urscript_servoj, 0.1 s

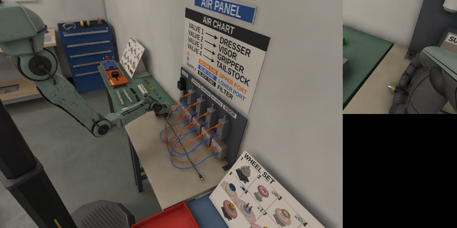R joints 4 17 75 9 -50 22, 727 22 -2, 14 37 -92, 93 -37 0, 6, tips 23 38 128, 24 74 131, 7 52 90, -13 49 80. Torso joints 744. Base. Camera -123 -789 889, 61 52 -60, 65 -76 1
servoj([0.0697, 0.2918, 1.3056, 0.1587, -0.8675, 0.3851])
rq_move(242)
set_thumb([0.023, 0.038, 0.128])
set_index([0.024, 0.074, 0.131])
set_middle([0.007, 0.052, 0.090])
set_ring([-0.013, 0.049, 0.080])
set_torso([0.744])
set_base([0.000, 0.000, 0.0000])

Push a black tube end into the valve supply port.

servoj([0.0696, 0.2924, 1.3019, 0.1591, -0.8656, 0.3845])
rq_move(253)
set_thumb([0.022, 0.041, 0.129])
set_index([0.024, 0.069, 0.131])
set_ring([-0.013, 0.048, 0.079])
set_base([0.000, 0.000, -0.0003])
